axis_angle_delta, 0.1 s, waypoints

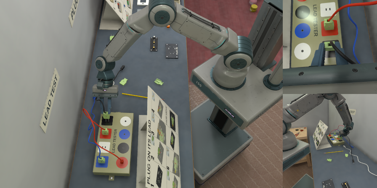R 599 -226 112, 41 50 -76, 77 -64 0, 20. Base. Camera 844 381 1238, -32 -44 -84, -80 60 -1

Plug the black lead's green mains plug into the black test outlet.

position: 0.1 0.1 -0.2; rotation: 0.41 0.08 -0.91 0.4; gripper: 0.1
base: 0.0 0.0 0.0
